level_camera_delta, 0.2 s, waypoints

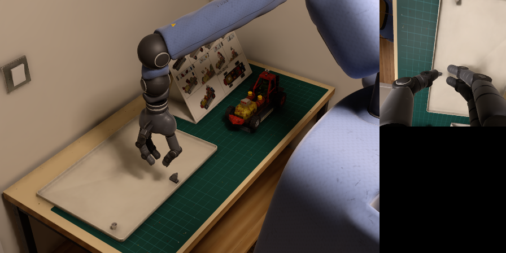R -97 1024 1234, 0 100 1, -87 0 48, 18, tips 0 -21 177, 15 20 178, -15 19 178. Base. Camera 1151, -1 59 80, 100 1 0

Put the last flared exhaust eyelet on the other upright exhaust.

R467514455500500500501t500499500i500500500m500499500 B500500500
